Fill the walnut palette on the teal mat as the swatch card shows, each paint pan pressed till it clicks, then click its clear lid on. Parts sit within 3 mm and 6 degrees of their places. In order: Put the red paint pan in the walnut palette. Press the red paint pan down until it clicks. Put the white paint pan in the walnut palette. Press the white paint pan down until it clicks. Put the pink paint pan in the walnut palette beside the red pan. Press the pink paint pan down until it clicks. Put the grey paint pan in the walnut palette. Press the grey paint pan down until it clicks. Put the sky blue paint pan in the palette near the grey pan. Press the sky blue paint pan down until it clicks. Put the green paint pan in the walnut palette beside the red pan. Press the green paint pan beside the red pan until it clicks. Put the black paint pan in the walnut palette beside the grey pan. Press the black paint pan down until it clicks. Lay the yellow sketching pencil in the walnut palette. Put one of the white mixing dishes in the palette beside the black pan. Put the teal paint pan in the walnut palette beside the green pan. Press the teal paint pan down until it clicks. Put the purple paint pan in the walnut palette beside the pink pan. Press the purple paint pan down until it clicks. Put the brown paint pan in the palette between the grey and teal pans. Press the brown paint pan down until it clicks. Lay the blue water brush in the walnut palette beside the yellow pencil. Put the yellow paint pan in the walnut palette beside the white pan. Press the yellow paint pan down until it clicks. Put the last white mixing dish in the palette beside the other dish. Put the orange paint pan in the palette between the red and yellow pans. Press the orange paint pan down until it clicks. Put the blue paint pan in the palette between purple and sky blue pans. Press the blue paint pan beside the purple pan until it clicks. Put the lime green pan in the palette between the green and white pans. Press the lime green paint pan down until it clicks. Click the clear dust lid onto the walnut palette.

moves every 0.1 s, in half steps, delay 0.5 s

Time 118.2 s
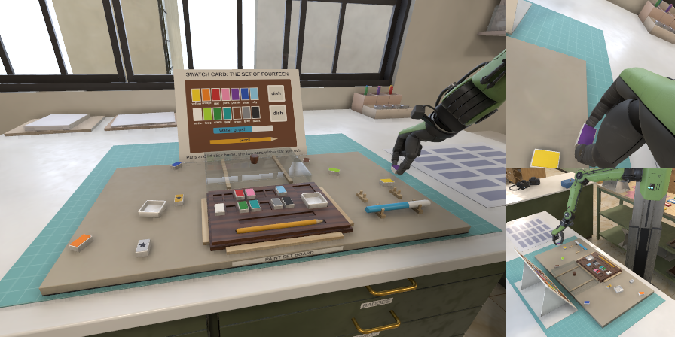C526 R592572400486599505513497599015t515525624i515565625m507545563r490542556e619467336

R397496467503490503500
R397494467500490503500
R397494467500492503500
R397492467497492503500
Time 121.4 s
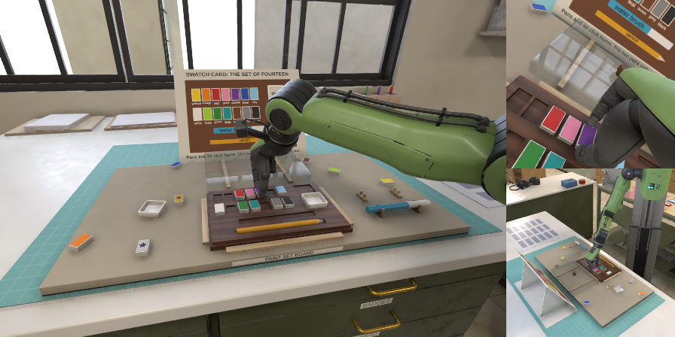C526 R502574373496600493478505598015t514525624i515565625m507545563r490542556e570527309

Rt499498500i500502500r500499501
Rt500497500i500503500
Rt500496500i500503500
Rt500497500i500503500
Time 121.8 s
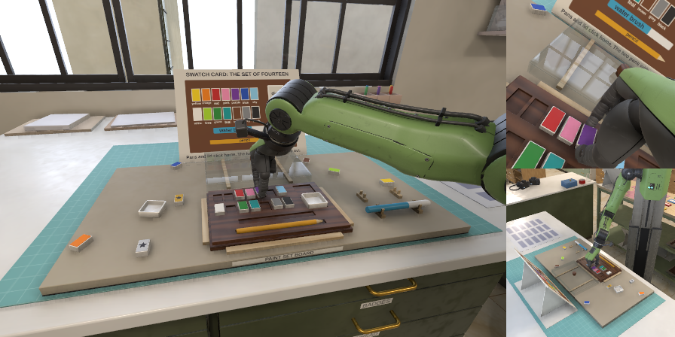C526 R502574373496600494479505598015t515525624i515565625m507545563r490542556e570527309

Rt500499500i500503500m500499504r500499503
R500498500t500501500m500499507r500499505
R498486499m500498507r500498506
R501474496501502498500i500501500m499500506r500499506
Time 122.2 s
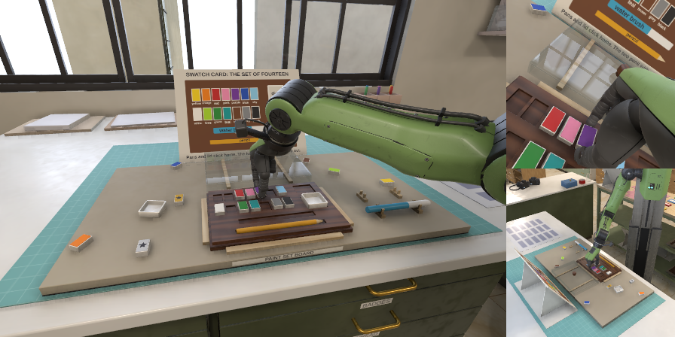C526 R502574373496600494478505598019t514523624i515567625m507545563r490542557e570527309

R511476472499504502500m499500504
R520488452496504502500
R515502460496502502500m500500502r500500501
R503512484
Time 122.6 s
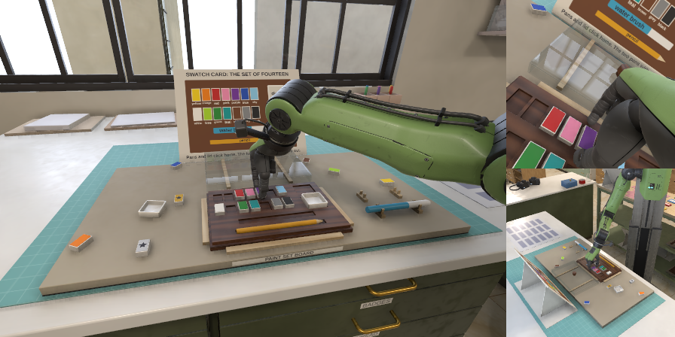C526 R502574373496600494478505598022t514520624i515571625m507544567r490541559e570527309

R494524500499500502500
R495530503499500502500m500501501
R499524502
R501516498
